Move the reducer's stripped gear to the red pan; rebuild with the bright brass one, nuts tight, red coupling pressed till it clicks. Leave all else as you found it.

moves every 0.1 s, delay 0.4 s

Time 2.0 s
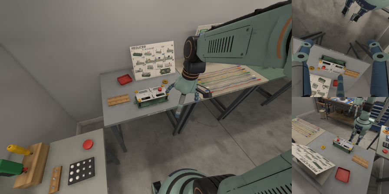C549 R540603332500600499401500484142t500418647i571541647m429541647e548506253

B525500500
B537499500
B547499500
R500501503 B554499500
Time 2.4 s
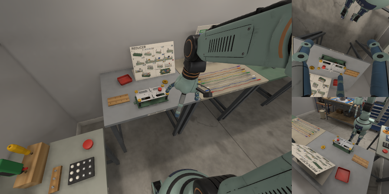C549 R540602333500600500401500484142t500418647i571541647m429541647e548506253

R500500500 B560500500
B563500500
B562499500
B559499500
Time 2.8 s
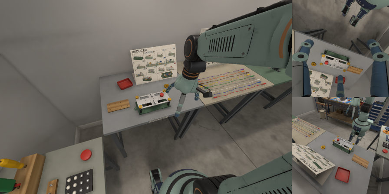C549 R540602333500600500401500484142t500418647i571541647m429541647e548506250

B555499500
B547499500
B538500500
B526500500
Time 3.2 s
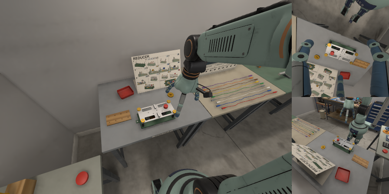C549 R540602332500600499401500484142t500418647i571541647m429541647e549506249

B515500500
hold
hold
hold
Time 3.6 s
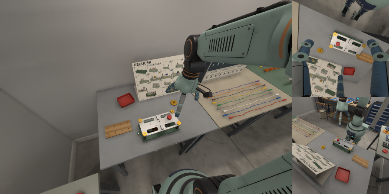C549 R540602332500600499401500484142t500418647i571541647m429541647e548506250

hold
hold
hold
hold
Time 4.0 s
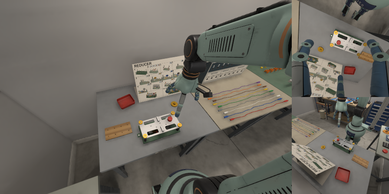C549 R540602332500600499401500484142t500418647i571541647m429541647e548506253

hold
R500501500500502500500t500511500i491495500m509495500
R500503501500503500500t500512500i490494500m510494500
R500505501500504500500t500511500i491495500m509495500
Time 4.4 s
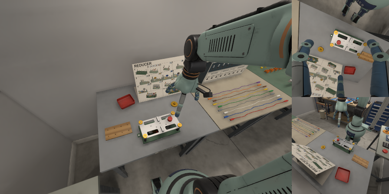C549 R540602332500600500401500484142t500418647i571541647m429541647e548506252

R500506501500504500500t500507499i491495499m509495499
R499507501500504500500t500506500i491495500m509495500
R499509502500504500500t500505500i491495500m509495500
R499511502500504500500t500506500i490494500m510494500
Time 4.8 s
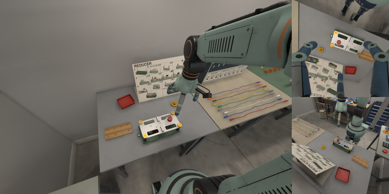C549 R540603333500600500401500487127t500429647i562536647m438536647e548506253

R500512502500504500500t500507500i490494500m510494500
R500514503500504500500t500508500i490494500m510494500
R499515503500504500500t500508500i490494500m510494500
R499515503501504500500t500508500i490494500m510494500
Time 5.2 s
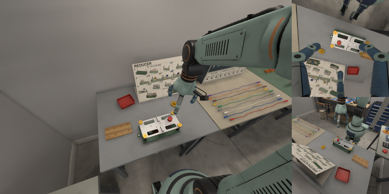C549 R539607333500600499400500493106t500436647i552530647m448530647e548506255

R499515502501504500500t500508500i489494500m511494500
R499515502500504500500t500508500i489494500m511494500
R499515503500504500500t500511500i489494500m511494500
R500516503500504500500t500512500i495497500m505497500
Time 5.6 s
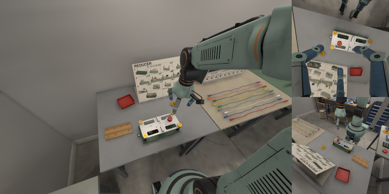C549 R539614335500600500400500500078t500447647i538522647m462522647e547507260

R500516502500503500500t500512500i496498500m504498500
R499515502500503500500t500512500
R499515502500504500500t500509497i486492495m514492495
R499515503501504500500t500504500i499499500m501499500
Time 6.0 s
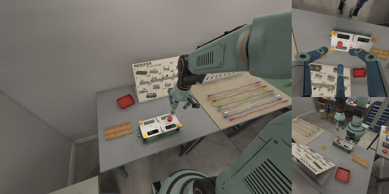C549 R539620335500600500400500506055t500457647i527516647m473516647e547508263

R499515502501504500500t500501500
R500516502500504500500
R500516502500504500500
R499515502500504500500
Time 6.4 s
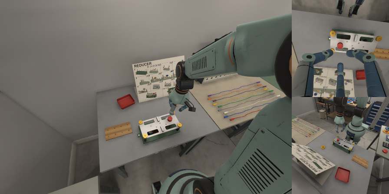C549 R539627336500600500401500511034t500471645i520512645m480512645e546509269

R499515502500504500500
R499515502500504500500
R500515502500504500500
R500514502501504500500
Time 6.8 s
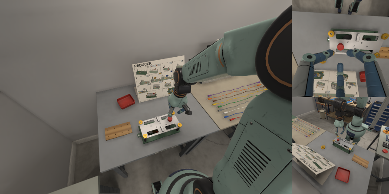C549 R538634337500600500402500517040t500471646i524514647m476514647e545511274

R500513501501504500500
R499511501500504500500
R499511501500504500500
R500510501500504500500
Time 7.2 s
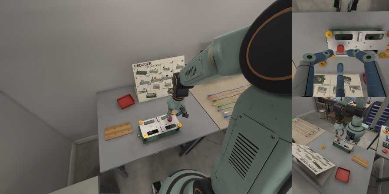C549 R538640338500600500403500523040t500471646i524514647m476514647e545513280

R500508500500503500500
R500508500500503500500
R500509500
R500506500
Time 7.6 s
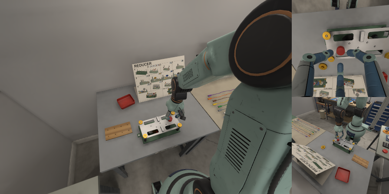C549 R538646339500600500404500529040t500471646i524514647m476514647e544515284

hold
hold
R499506501
R498513502499501500500t500504501i495497500m505497500
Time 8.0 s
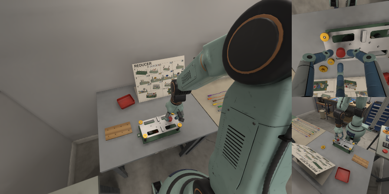C549 R538649339500600500405500533040t500471646i524514647m476514647e544516287

R499515501
R500513500500500500500t500505500i495497500m505497500
R500507500t500506500i495497500m505497500
Rt500506500i495497500m505497500
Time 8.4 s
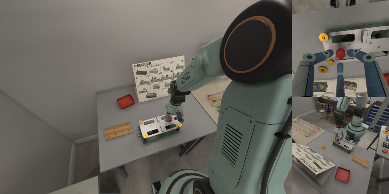C549 R538651339500600500406500533040t500471646i524514647m476514647e543517289

Rt500506500i499500500m501500500
Rt500507497i491495496m509495496
Rt500518490i476487485m524487485
Rt500527483i465479472m535480472
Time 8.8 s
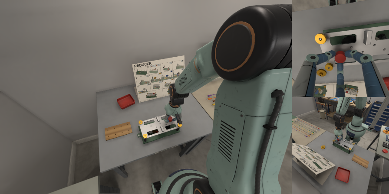C549 R538656339500600499406501533028t500478647i519511647m481511647e543519293

Rt500529481i463478468m538478468
Rt500528482i464479470m537479469
Rm536480470
Rm536480471
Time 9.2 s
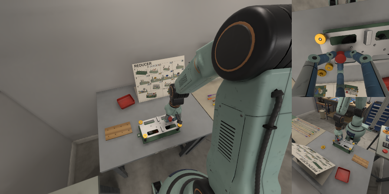C549 R538656339500600499406501533024t500481646i517510647m483510647e543519293

R499497499
R499496499
hold
hold
R499495499
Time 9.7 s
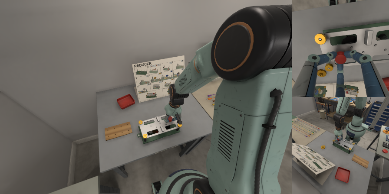C549 R538656339500600499406501533022t500481646i517509646m483509646e543520293

R499493499
R499492499
R499491499
R499491499
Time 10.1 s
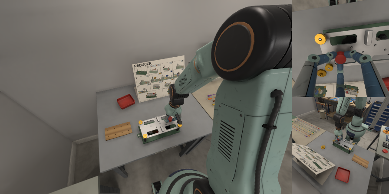C549 R538656339500600499406501533022t500481646i517509646m483509646e543519293

R499493499
R500495500
R500495500
R500495500t500526484i463480470m536480470
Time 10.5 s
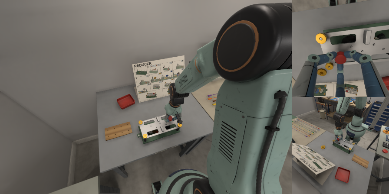C549 R537654339500600499406501533022t500482645i517509646m483509646e543519291

R500494500
R500494500
R500495500
R500497501
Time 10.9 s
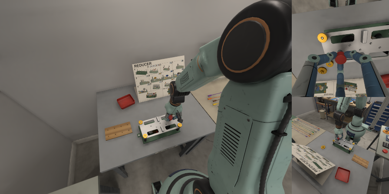C549 R537651339500600499406501533022t500482645i517510646m483510646e543517289

hold
hold
hold
hold
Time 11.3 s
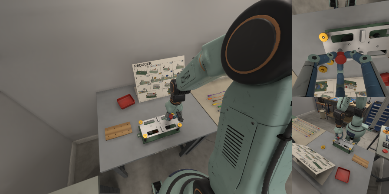C549 R537649339500600499406501533022t500482645i516510646m483509646e543516287

hold
R501502500
Rm537481470
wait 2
R507500502500519500500
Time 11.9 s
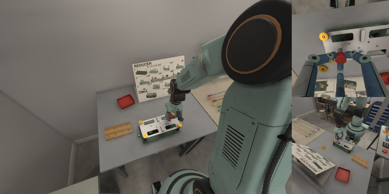C549 R537649339500600499406501533022t500482645i516510646m483509646e543516287

R515500503500539500500
R526501502500546500500
R536502499500546500500
R540506494500546500500
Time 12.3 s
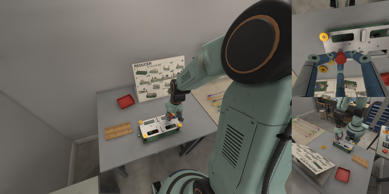C549 R538649339500600499407501537022t500482645i516510646m484510646e544516288

R539511490500546499500
R534519486500545499500
R527526484500546499500
R518532484500546499500
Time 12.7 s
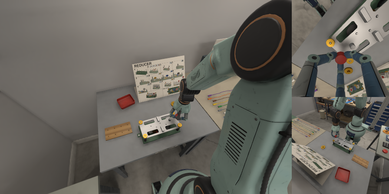C549 R551650339500600499452500588022t500482645i516510646m484510646e548517288

R510534485500545500500
R504531488500545500500
R500525492500542499500
R499519496500525499500
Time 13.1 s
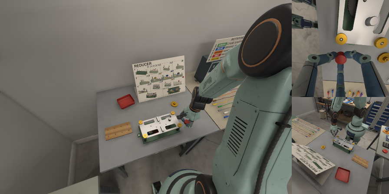C549 R565661332500600499529501596022t500482645i516510646m484510646e556521295

R500514499500508500500t500520490i470485480m530485480
R500507500t500507497i489494495m511494495
Rt500499500i501500500m499500500
Rt500497500i502501500m498501500
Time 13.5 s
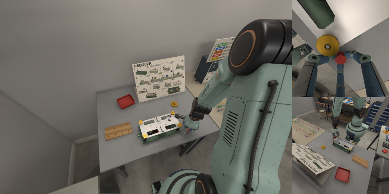C549 R566673328500600499576501565022t500482645i517510646m484510646e558527304

Rt500496500i503502500m496502500
Rt500492500i506504500m493504500
Rt500492501i507504500m493504500
Rt500496501i507504500m496502500
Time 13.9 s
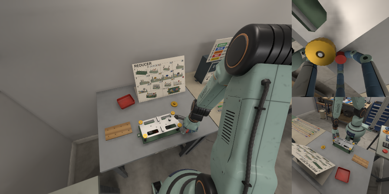C549 R566675328500600499577501564027t500479646i519511647m481511646e559528305

Ri505503500
Ri502501500
Ri499499500
hold
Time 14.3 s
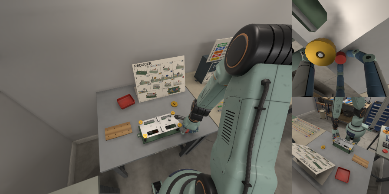C549 R566675328500600499576501565040t500472646i524514646m475514646e559528305

Ri498499500
R500499500
R500492500
R500484500500503500500t500503500i497498500m503498500
R500476500500516500500t500504499i496498499m504498499
R499468500500530500500t500502500i498499500m503499500
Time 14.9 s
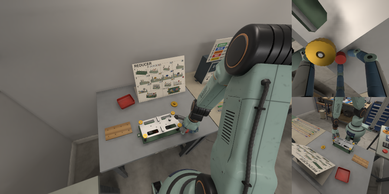C549 R566675328500600499576501565042t500472647i525515646m475514646e559528305

R498460499500538500500t500504499i495497499m505497499
R496454499500541500500t500499500i501500500m499500500
R493452500499542500500i500500501m499500501
R490455501499542500500t500498501
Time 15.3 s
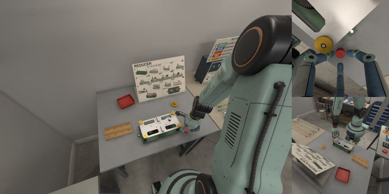C549 R566664328500600499589501545035t500475646i522513646m478513646e557521296

R487465501500542500500
R484477501500542500500
R481495501499542500500
R481513502499542500500
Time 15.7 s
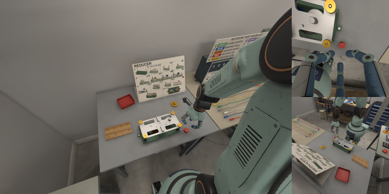C549 R563646328500600499600500491035t500474646i522513646m478512646e553513282

R484527502500542500500
R488534501500541500500
R493531501500535500500
R497524500501526500500t500506500i495497500m505497500
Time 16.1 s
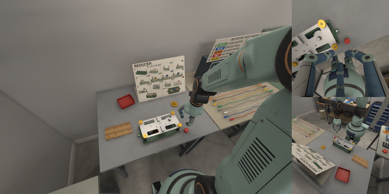C549 R556640329500600499575499434035t500474647i522513647m478513647e550510273

R499518499501515500500
R499513499t500506500i495497500m505497500
R500507500t500506500i495497500m505497500
Rt500501500i497498500m505497500
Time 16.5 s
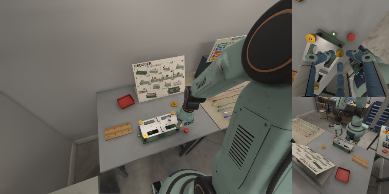C549 R552653329500600499528499404035t500474647i522513647m478513647e549514284

R500500500i499500499m506497499
Rt500506497i493496496m507496496
Rt500512495i488493494m511494494
Rt500512495i486492493m511494493
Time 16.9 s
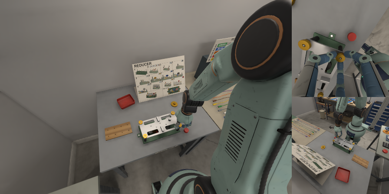C549 R551657329500600499519499402022t500481648i517510647m483509647e549517289

R500500500
Ri488493494m512493494
R500500500500496500500t500512495i486492493m514492493
R500500500500475500500t500513494i485491491m515491491
R500500499500453500500i484491491m516491491
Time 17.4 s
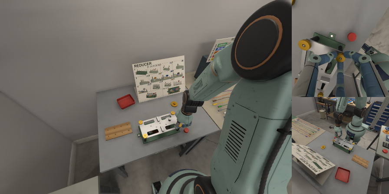C549 R551657329500600499519499402020t500482647i516509647m485509647e549517289

R500499499500443500500t500514494i484490491m517490490
R500499500499442500500t500516493i482489490m519490489
R500500499499442500500t500517491i480488488m521488487
R500500499500442501500t500518491i479488487m522488486
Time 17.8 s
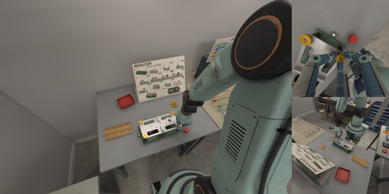C549 R551658329500600500544500410019t500482647i515509646m484508647e549517290

R500499499500441501500
R500499499500442500500
R500500499500441500500
R501499500500442500500
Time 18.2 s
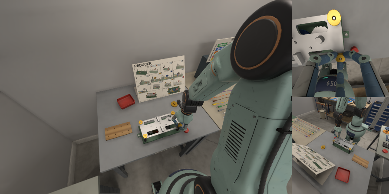C549 R551658329500600499597500477019t500483647i515508646m485509646e549517290

R501499500500443500500
R500499500500442500500
R500499500500442500500
R501499500500442500500
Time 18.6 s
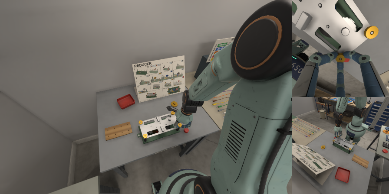C549 R551657329500600499579500562019t500483646i515509646m485509646e549517290

R501499500500442500500
R500499500500441500500
R500499500500442500500
R500499500500442500500
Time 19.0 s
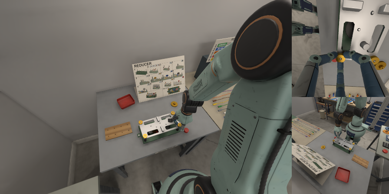C549 R551657329500600499502501600019t500483646i515509646m485509646e549517289

R500499500500442500500
R500499500500442500500
R500499500500441500500
R500499500500442500500
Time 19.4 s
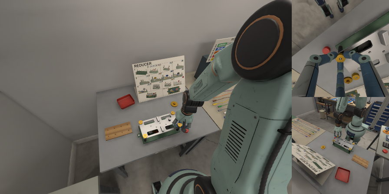C549 R551657329500600500424500565019t500483646i515509646m485509646e549517289

R500499500500442500500
R500499500500442500500t500513494i483491491m517490490
R500499500500441500500t500505498i494497497m506496497
R500499500500449500500t500499500i501500500m499501500
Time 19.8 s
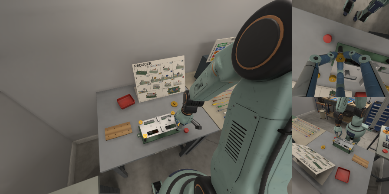C549 R551657329500600500402500481019t500483646i515509646m485509646e549517289

R499500499500491500500t500497500i503501500m498502500
R499500499500535500500t500495500i504502500m497503500
R500500500500555500500
R500500500500559500500
